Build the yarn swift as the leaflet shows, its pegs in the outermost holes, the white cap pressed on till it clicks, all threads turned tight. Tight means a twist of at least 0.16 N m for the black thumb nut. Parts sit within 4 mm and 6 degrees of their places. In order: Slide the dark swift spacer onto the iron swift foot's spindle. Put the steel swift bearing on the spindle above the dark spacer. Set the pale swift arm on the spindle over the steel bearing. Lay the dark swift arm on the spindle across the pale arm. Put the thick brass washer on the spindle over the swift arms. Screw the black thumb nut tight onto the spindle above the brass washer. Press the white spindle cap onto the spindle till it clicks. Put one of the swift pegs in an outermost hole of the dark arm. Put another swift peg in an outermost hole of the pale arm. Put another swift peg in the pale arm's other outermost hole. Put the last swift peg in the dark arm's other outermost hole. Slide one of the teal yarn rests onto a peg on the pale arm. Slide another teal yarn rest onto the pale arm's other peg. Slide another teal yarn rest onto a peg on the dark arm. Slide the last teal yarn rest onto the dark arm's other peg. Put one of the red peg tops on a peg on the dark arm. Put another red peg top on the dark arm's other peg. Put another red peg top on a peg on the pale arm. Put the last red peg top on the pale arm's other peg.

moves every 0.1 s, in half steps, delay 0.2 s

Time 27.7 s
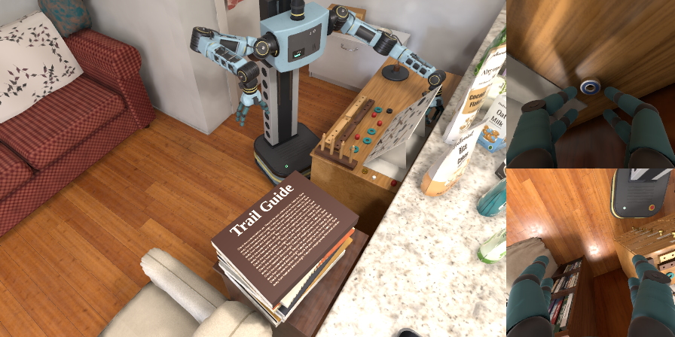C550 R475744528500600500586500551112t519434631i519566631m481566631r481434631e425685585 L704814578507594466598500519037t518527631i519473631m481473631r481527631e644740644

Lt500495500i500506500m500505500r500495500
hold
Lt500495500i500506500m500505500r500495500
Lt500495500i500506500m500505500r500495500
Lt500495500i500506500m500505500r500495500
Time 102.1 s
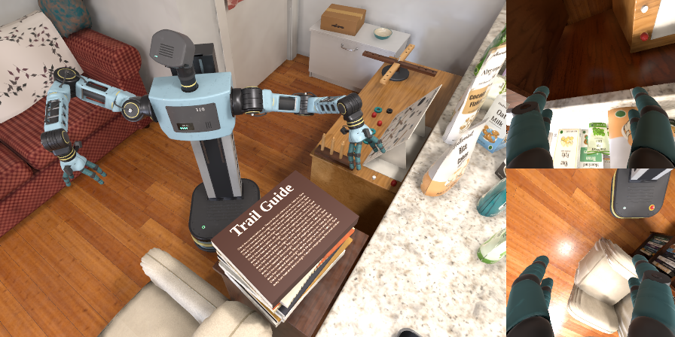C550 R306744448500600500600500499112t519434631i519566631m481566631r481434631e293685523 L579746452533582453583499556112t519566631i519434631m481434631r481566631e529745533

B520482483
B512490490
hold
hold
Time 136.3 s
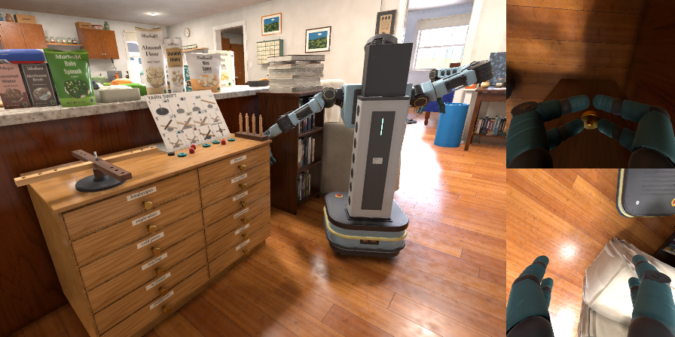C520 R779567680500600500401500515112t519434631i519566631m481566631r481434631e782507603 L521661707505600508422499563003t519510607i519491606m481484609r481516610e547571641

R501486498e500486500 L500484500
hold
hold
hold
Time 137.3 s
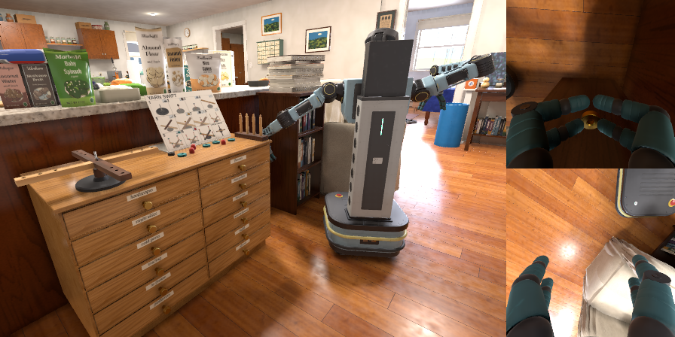C520 R779563680500600500401500515112t519434631i519566631m481566631r481434631e782503603 L521657707505600508422499563003t519510607i519491606m481484609r481516610e547567641

R501442498e500450500 L500440500e497446497
R501440498e500450500 L500438500e497444497
R501444498e500450500 L501444498e499446498
R500446500e500450500 L501446498e498448499
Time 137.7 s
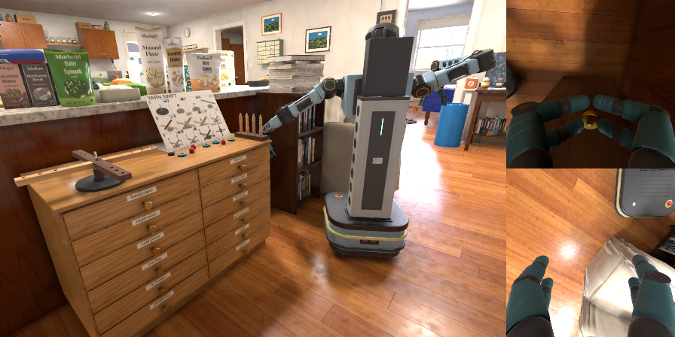C520 R779554680500600500401500515112t519434631i519566631m481566631r481434631e782495603 L521648707505600508422499563003t519510607i519491606m481484609r481516610e547558641

R500452500e499450502 L501450498e500452500
R501452498e500452500 L500452500e500452500
R501454498e500452500 L500452500e501454502
R501450498e500450500 L500450500e500452500
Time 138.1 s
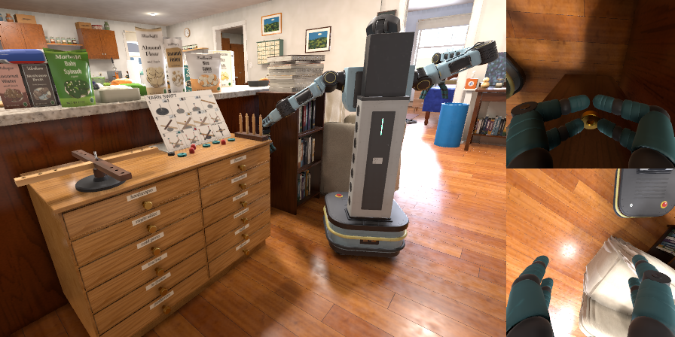C520 R779544680500600500401500515112t519434631i519566631m481566631r481434631e782486604 L521639707505600508422499563003t519510607i519491606m481484609r481516610e547549641

R501450498e500452500 L501450498e500452500
R501450498e500452500 L502450499e500452500
R501452498e500452500 L501450498e500450500
R501458498e500450500 L501456498e501454502
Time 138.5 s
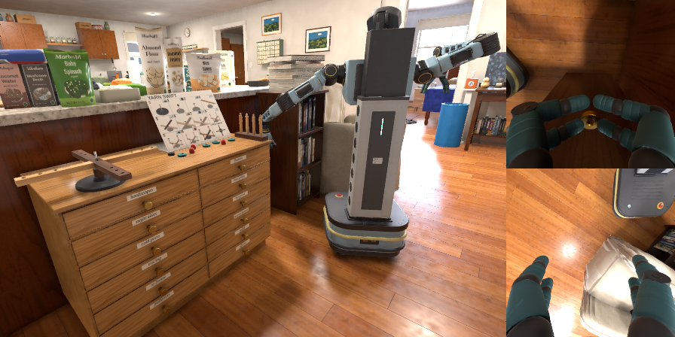C520 R779536680500600500401500515112t519434631i519566631m481566631r481434631e782477603 L521630707505600507422499563003t519510607i519491606m481484609r481516610e547540641

R501468498e500456500 L500466500e505462505
hold
hold
hold
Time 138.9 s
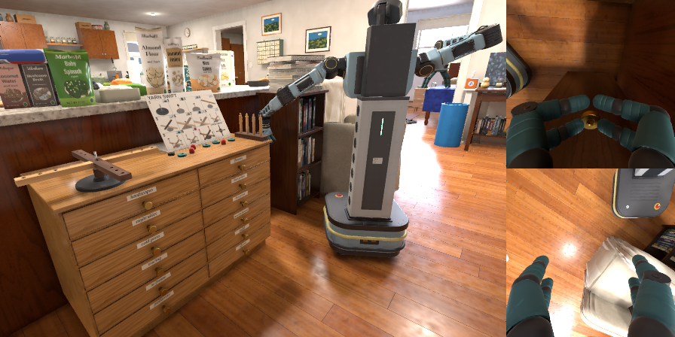C520 R779529680500600500401500515112t519434631i519566631m481566631r481434631e782469603 L521623707505600508422499563003t519510607i519491606m481484609r481516610e547533641

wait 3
L501498498
L501496498
L501480498500492500500
L499462498500482500500
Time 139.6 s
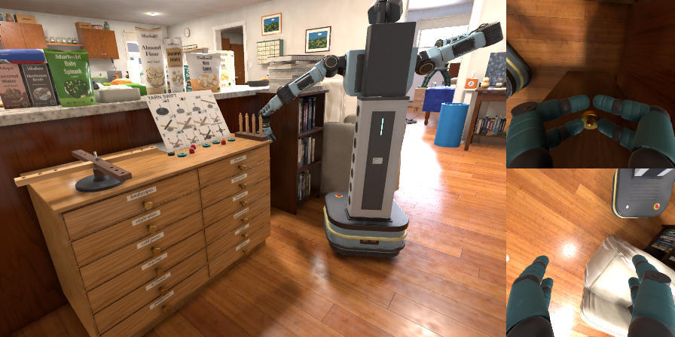C520 R779528680500600500401500515112t519434631i519566631m481566631r481434631e782469603 L521623707505600507422499563003t519510607i519491606m481484609r481516610e547533641

L497440497498472499500
L497426497498464499500
L496416499500460500500
L496412499500458500500
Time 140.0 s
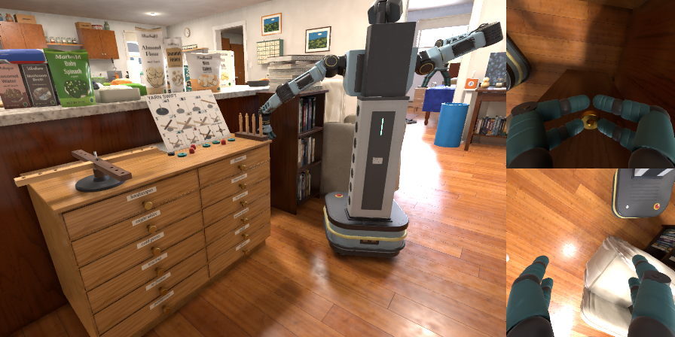C520 R779528680500600500401500515112t519434631i519566631m481566631r481434631e782469603 L521616707504600508415500553003t519510607i519491606m481484609r481516610e545528637

L497410497499456498500
L495410497499456498500
L495412497498456499500
L495412497498458499500
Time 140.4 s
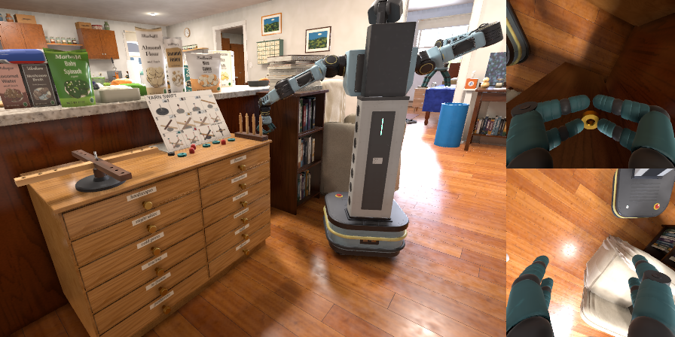C520 R779528680500600500401500515112t519434631i519566631m481566631r481434631e782469604 L520600707502600509404500529003t519510607i519491606m481484609r481516610e544525632

L497412497498458499500
L496410499498456499500
L497410497498456499500e504510501
L497412497500456500500
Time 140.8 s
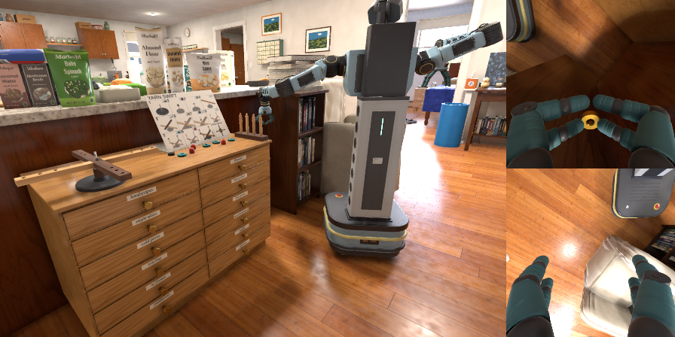C520 R779528680500600500401500515112t519434631i519566631m481566631r481434631e782469604 L519584706500600508400500502003t519510607i519491606m481484609r481516610e544523629

L497412497501456498500
L497412497499456498500e491484510
L496410499499456498500e488476515
L496410499498458499500
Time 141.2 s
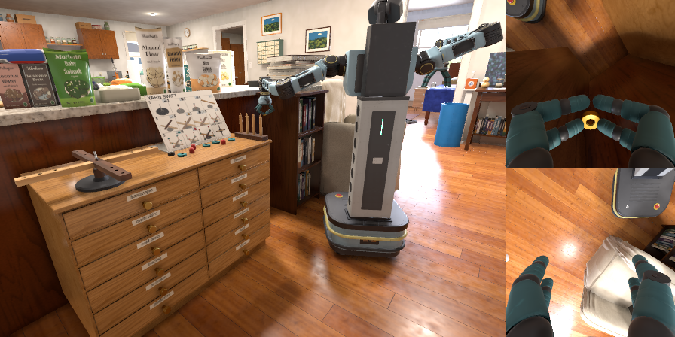C520 R779528680500600500401500515112t519434631i519566631m481566631r481434631e782469603 L518568706498600509403500475003t519510607i519491606m481484609r481516610e544524630

L496412499498458499500
L497418497498460499500
L497430497498466499500
L498446499500474500500
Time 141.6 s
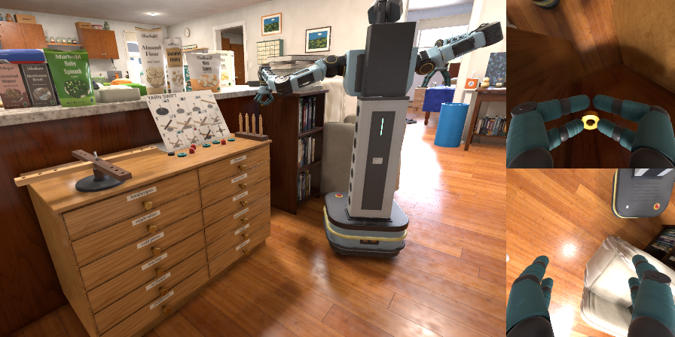C520 R779528680500600500401500515112t519434631i519566631m481566631r481434631e782469603 L518552706496600507413500450003t519510607i519491606m481484609r481516610e542520633

L498468499500484500500
hold
L501496498
hold
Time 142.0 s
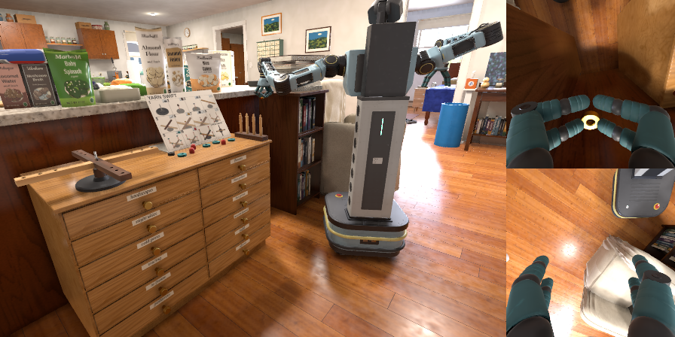C520 R779528680500600500401500515112t519434631i519566631m481566631r481434631e782469603 L517543706495600506422500437003t519510607i519491606m481484609r481516610e541519635

hold
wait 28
B498502501
B494505502
B489509504
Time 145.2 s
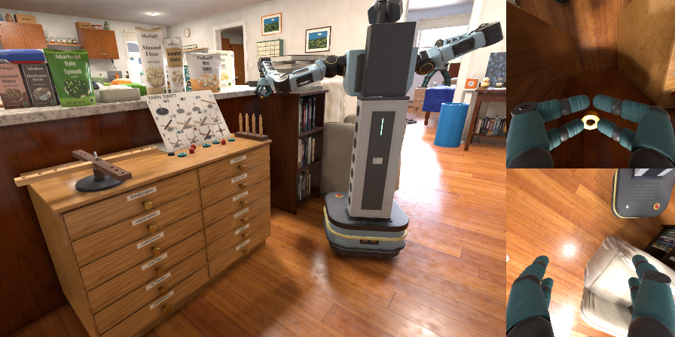C520 R779528680500600500401500515112t519434631i519566631m481566631r481434631e782469603 L517543706495600506422500437003t519510607i519491606m481484609r481516610e541519635

B483513506
B478517509
B474521510
B469525512
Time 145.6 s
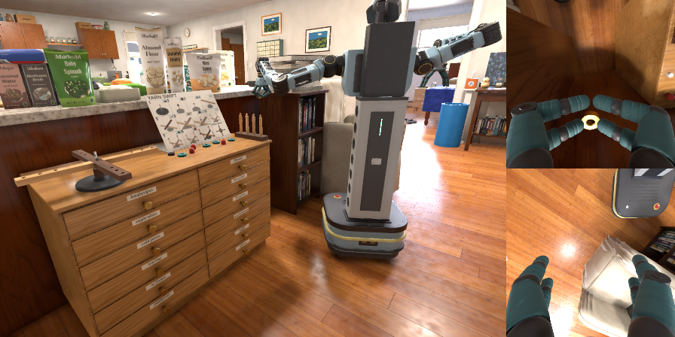C520 R773529677500600500401500513112t519434631i519566631m481566631r481434631e775469599 L511543699495600506423499436003t519510607i519491606m481484609r481516610e534519627

B465528513
R499498498 B461530515
B457533517
B454536518
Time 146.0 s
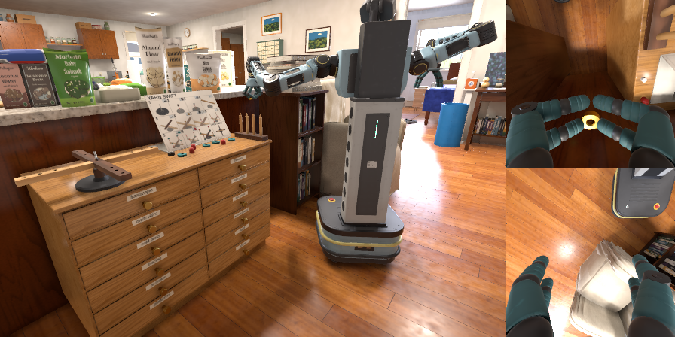C520 R758528668500600500400500510112t519434631i519566631m481566631r481434631e762469591 L494543680495600505425500433003t519510607i519491606m481484609r481516610e520519609

B451539519
B448541520
B446542520
B445543521
